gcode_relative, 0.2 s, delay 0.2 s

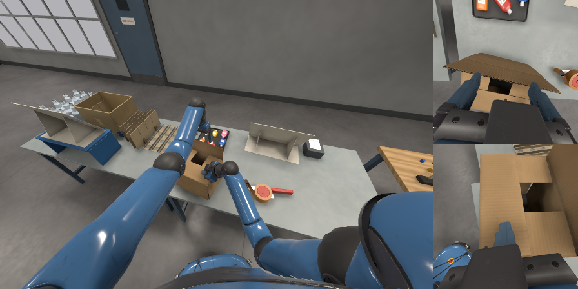R 544 -11 217, 46 51 -73, 84 -51 17, 0. L 713 -27 326, 8 -5 -100, -52 -86 0, 94. Base. Head -9 47. Camera 108 -13 911, 67 -11 -73, -16 -99 0

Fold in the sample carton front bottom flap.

T2 G91 G1 X-4.9 Y2.3 Z-25.0
